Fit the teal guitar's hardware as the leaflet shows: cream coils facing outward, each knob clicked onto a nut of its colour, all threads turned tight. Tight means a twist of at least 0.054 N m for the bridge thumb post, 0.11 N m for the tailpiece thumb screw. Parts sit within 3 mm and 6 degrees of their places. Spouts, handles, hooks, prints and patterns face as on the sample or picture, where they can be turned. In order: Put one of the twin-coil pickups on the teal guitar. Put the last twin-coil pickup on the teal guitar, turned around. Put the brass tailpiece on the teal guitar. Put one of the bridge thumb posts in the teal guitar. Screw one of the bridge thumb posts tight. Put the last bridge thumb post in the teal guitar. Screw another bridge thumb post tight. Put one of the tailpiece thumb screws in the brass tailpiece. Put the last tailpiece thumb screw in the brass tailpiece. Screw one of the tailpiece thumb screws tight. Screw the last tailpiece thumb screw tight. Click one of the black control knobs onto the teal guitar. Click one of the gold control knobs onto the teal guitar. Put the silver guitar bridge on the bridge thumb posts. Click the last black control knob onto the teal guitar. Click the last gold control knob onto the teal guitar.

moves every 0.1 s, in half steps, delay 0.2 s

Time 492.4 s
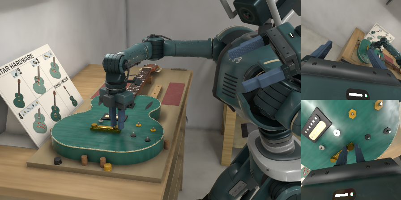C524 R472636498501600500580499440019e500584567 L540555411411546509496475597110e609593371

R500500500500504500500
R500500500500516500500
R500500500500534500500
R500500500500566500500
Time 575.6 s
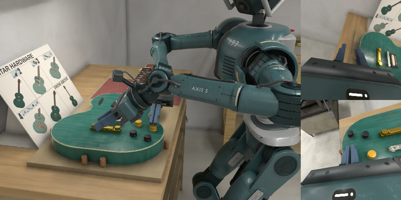C524 R502634501486557419402501518004e511593621 L462609456421560513515499599031e573576416

hold
hold
hold
hold
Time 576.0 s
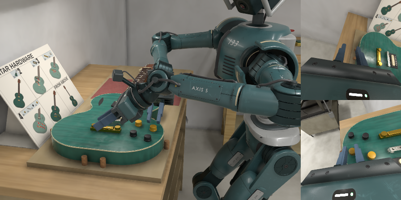C524 R502632501486557419402500518027e511592621 L462609456421560513515499599031e573576416

R500502500
R499512497
R499524497
R499524497
R498516499
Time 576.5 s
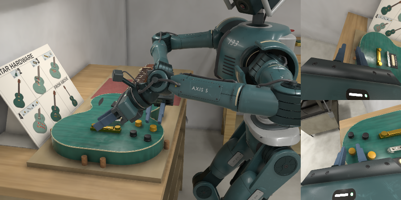C524 R502632501486557419402500518031e511593620 L462609456421560513515499599031e573576416

R500508500
hold
hold
R500500500500500500469
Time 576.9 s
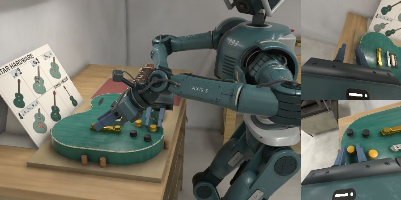C524 R502637500486557419402500518031e511595620 L462609456421560513515499599031e573576416

hold
hold
hold
hold
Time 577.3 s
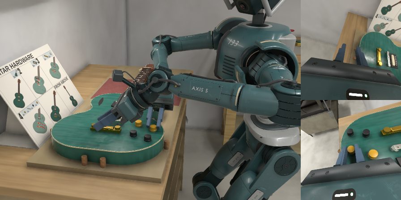C524 R502637500486557419402500518023e511595620 L462609456421560513515499599031e573576416

hold
R500496500
R500494500
Re498488499
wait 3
